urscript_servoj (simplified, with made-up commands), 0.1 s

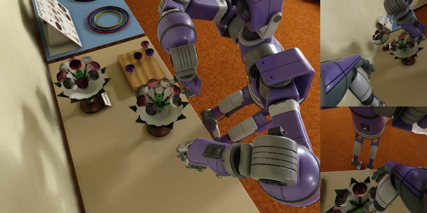R joints 141 -5 -89 84 -58 99 112, 374 99 300, 41 -33 -85, -85 21 -48, 67, tips 15 6 125, 23 87 126, 7 88 126, -10 40 66. L joints 101 81 -19 90 106 -108 -22, 395 436 423, 0 0 -100, -77 64 0, 80, tips 15 1 124, 24 -94 125, 6 -94 125, -10 -40 66. Torso joints 377. Base. Camera 531 625 984, -9 -55 -83, -99 15 0
right: servoj([2.4642, -0.0958, -1.5527, 1.4721, -1.0172, 1.7232, 1.9502])
right: rq_move(78)
right: set_thumb([0.015, 0.006, 0.125])
right: set_index([0.023, 0.087, 0.126])
right: set_middle([0.007, 0.088, 0.126])
right: set_ring([-0.010, 0.040, 0.066])
left: servoj([1.7596, 1.4142, -0.3401, 1.5699, 1.8562, -1.8879, -0.3909])
left: rq_move(43)
left: set_thumb([0.015, 0.001, 0.124])
left: set_index([0.024, -0.094, 0.125])
left: set_middle([0.006, -0.094, 0.125])
left: set_ring([-0.010, -0.040, 0.066])
set_torso([0.377])
set_base([0.000, 0.000, 0.0000])

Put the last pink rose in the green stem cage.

right: servoj([2.4626, 0.1014, -1.5158, 1.6083, -0.9760, 1.6748, 2.0447])
right: rq_move(79)
right: set_ring([-0.010, 0.040, 0.065])
left: servoj([1.7605, 1.4134, -0.3402, 1.5706, 1.8551, -1.8888, -0.3900])
left: set_index([0.023, -0.094, 0.126])
